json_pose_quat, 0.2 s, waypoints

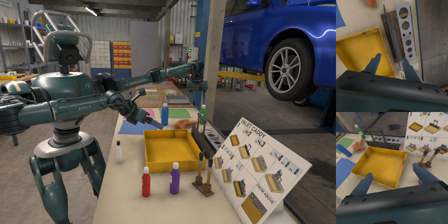R 469 149 270, 18 79 -58, 98 -22 0, 110. L 450 548 281, 4 13 -99, 94 33 8, 60. Base. Camera 1032 -444 588, -60 74 -31, 77 64 4
{"right": {"position": [0.469, 0.149, 0.270], "rotation": [0.286, -0.693, -0.557, -0.358], "gripper": 0.110}, "left": {"position": [0.450, 0.548, 0.281], "rotation": [0.021, -0.576, -0.814, -0.066], "gripper": 0.060}, "base": [0.000, 0.000, 0.000]}

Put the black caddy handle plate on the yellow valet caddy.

{"right": {"position": [0.469, 0.148, 0.270], "rotation": [0.286, -0.689, -0.558, -0.364]}, "left": {"position": [0.460, 0.566, 0.260], "rotation": [0.010, -0.465, -0.885, -0.034]}}
